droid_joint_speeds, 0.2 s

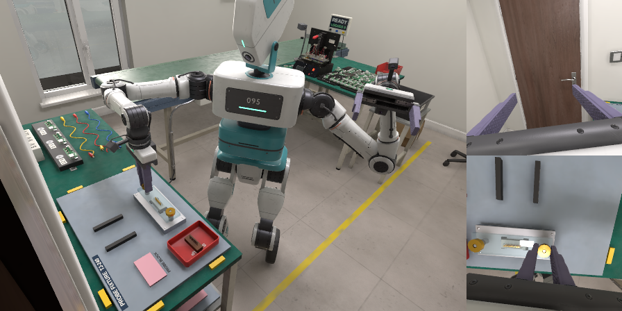R joints 85 60 -77 109 -89 99 86, 433 -293 70, 0 0 -100, -62 -79 0, 27. L joints 19 55 59 144 -96 90 22, 371 363 405, 98 -20 -7, -19 -98 2, 128. Torso joints 265. Base. Camera 1069 112 716, -80 -15 -58, -23 97 7

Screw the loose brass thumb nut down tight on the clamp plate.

[-0.01, 0.01, -0.02, 0.01, -0.01, -0.03, 1.91, 0.87, -0.01, -0.03, 0.01, 0.02, -0.01, 0.01, -0.02, 0.00, 0.008, 0.000, 0.000, 0.00]
